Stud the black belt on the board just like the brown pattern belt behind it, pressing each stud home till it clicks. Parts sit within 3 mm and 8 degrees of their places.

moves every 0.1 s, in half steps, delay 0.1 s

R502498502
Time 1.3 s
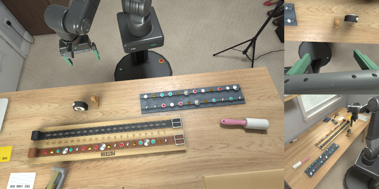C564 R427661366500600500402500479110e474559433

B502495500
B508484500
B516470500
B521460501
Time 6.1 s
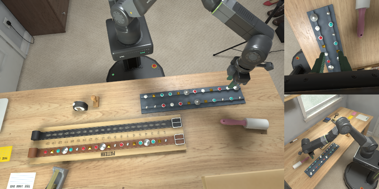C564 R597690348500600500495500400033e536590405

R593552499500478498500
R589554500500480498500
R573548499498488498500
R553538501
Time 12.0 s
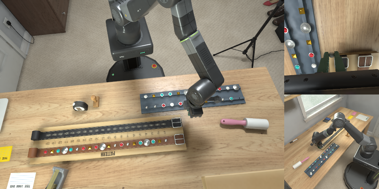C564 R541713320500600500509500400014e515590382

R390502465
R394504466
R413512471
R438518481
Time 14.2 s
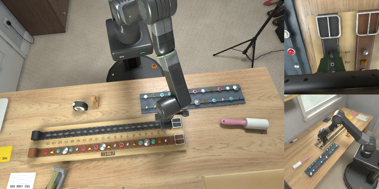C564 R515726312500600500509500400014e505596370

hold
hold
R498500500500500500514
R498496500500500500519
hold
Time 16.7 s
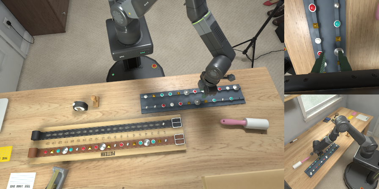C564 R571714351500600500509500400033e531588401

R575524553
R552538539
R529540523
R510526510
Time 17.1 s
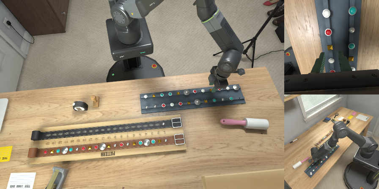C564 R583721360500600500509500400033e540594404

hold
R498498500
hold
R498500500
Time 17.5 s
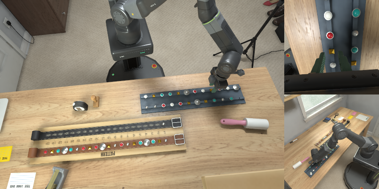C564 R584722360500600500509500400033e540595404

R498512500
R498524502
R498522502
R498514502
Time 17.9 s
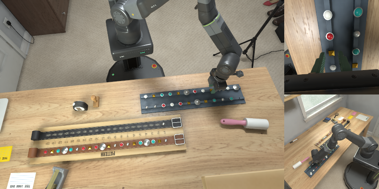C564 R584727360500600500509500400033e542597403

R498506500
hold
hold
R498498500500500500468
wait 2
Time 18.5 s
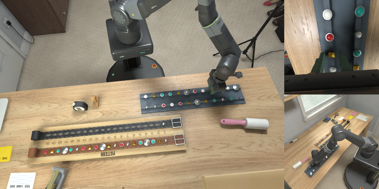C564 R584728360500600500509500400033e542598403

hold
R498498502
hold
hold
hold
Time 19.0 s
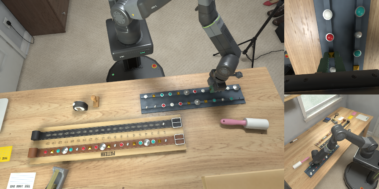C564 R584728360500600500509500400014e543598403

R498482500
R496464499
R482448491
R464442482
R439448464
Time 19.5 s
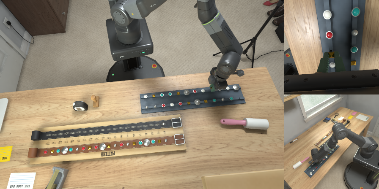C564 R582720358500600500509500400014e537591404

R420464452
R408482443
R406492444
R404498444
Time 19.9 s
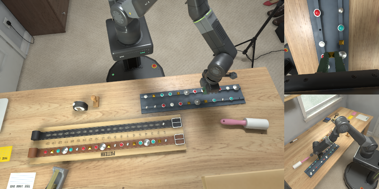C564 R565713348500600500509500400014e526586398

R406498442
R406498442
R406498442
R404498444
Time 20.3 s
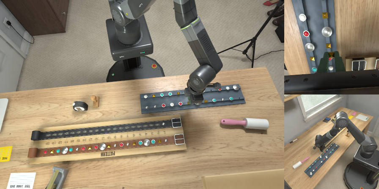C564 R545713335500600500509500400014e516585389

R404498444
R406500442
R406502442
R406508444
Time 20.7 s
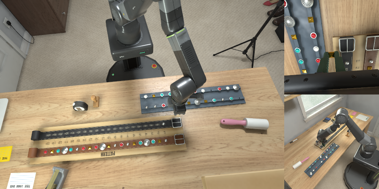C564 R525713322500600500509500400014e506586381

R411516447
R434528459
R457534475
R480524489
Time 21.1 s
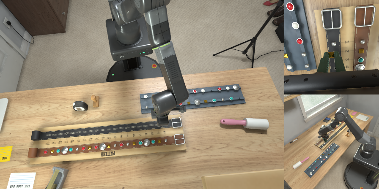C564 R509718312500600501509501400014e500591372

hold
hold
hold
hold
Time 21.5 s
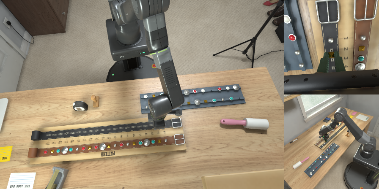C564 R507720311500600500509500400014e499592372

hold
hold
R502500502
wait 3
R498510502
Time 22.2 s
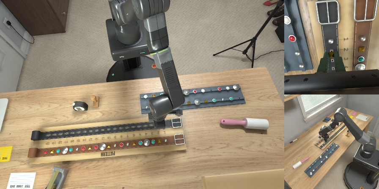C564 R507721311500600500509500400014e500592372

R498520500
R498520500
R498514502
R498510502
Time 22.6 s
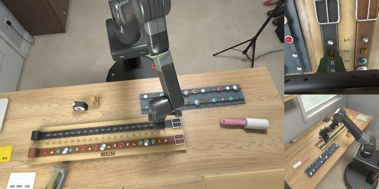C564 R507725311500600500509500400014e500594370

R500508502
R500506500
R498506502
hold
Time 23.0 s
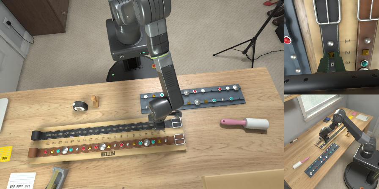C564 R507726311500600500509500400014e501595369

hold
R500500502500500500514
R500498502500500500519
hold
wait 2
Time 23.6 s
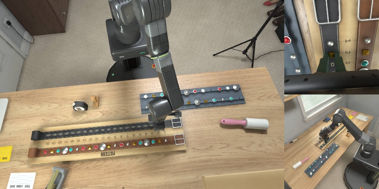C564 R507726311500600500509500400033e501595369

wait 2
R498496500
R498482500
R503466504
R520452511
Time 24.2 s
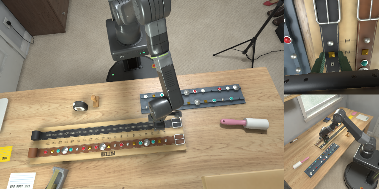C564 R507724311500600500509500400033e500593371

R544446516
R574456525
R596474533
R606488538
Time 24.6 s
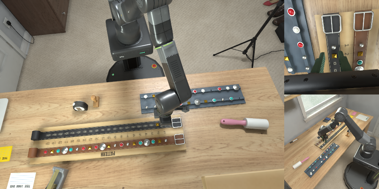C564 R519714315500600500509500400033e506588379

R607494540
R607498540
R606500538
R606500538
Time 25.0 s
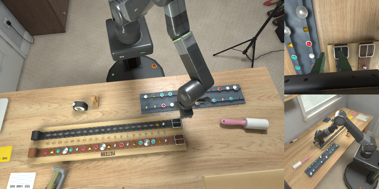C564 R542713323499600500509500400033e518590385

R606498538
R607498540
R606498538
R604498538
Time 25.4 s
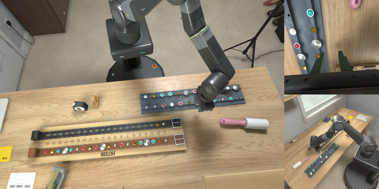C564 R566714331499600500509500400033e530594391

R604498538
R604498538
R606502538
R604512538
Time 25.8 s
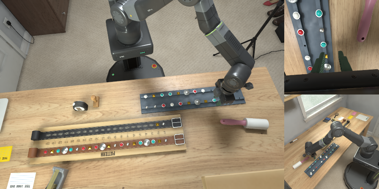C564 R589714339499600500509500400033e541601396

R598524535
R570536526
R539542515
R516528507
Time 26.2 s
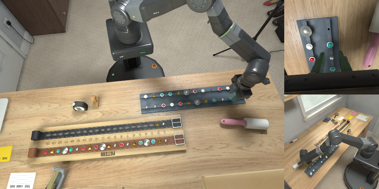C564 R607720346499600500509500400033e550612399

hold
hold
hold
hold
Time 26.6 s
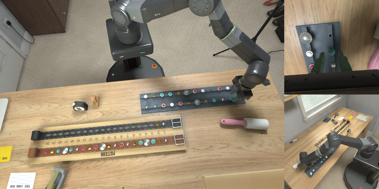C564 R608723346500600500509500400033e551613399

hold
hold
R496498501
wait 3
R498510500
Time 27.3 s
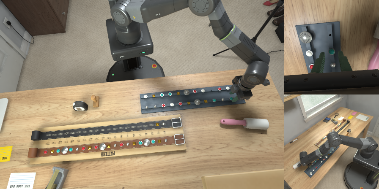C564 R608723346500600500509500400033e551613399

R498524500
R498524500
R498514502
R498504502
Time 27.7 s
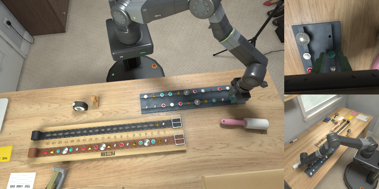C564 R608727346500600500509500400033e552615398

hold
R498498500500500500467
hold
hold
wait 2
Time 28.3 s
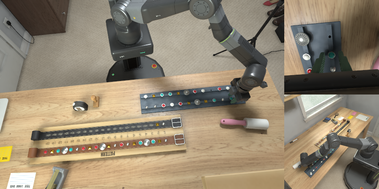C564 R608727346500600500509500400027e552616398

hold
hold
hold
R498482502
R496466501
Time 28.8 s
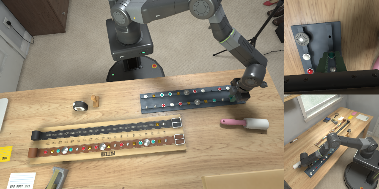C564 R608726346500600500509500400018e552615398

R481448495
R459440489
R431448480
R409466472
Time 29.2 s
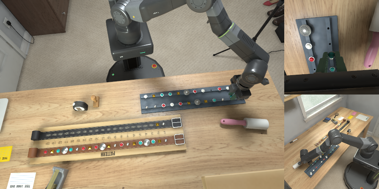C564 R600716344500600500509500400018e545605398

R397482468
R395490468
R393496469
R392498467
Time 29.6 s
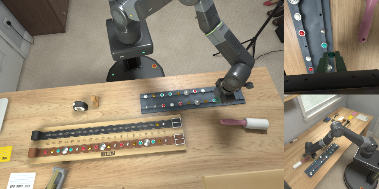C564 R578713336500600500509500400018e534596393

R394498466
R395498468
R395498468
R395498468
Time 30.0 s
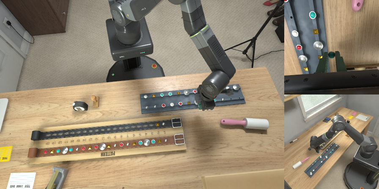C564 R556713329500600500509500400018e523591388

R393498469
R392498467
R394498466
R395498468
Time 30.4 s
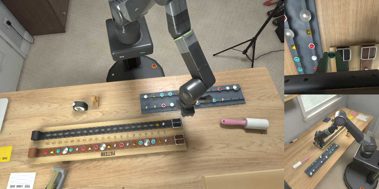C564 R533713321500600500509500400018e512588382

R395500468
R395500468
R395508468
R399516470
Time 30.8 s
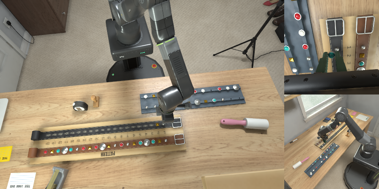C564 R511714314500600500509500400018e500588376

R425528477
R453534486
R479524494
hold
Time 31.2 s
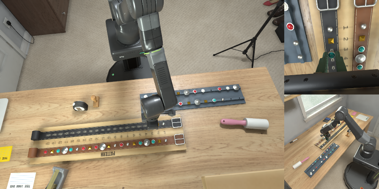C564 R499720310500600500509500400018e495591371

hold
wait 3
R500500502
hold
hold
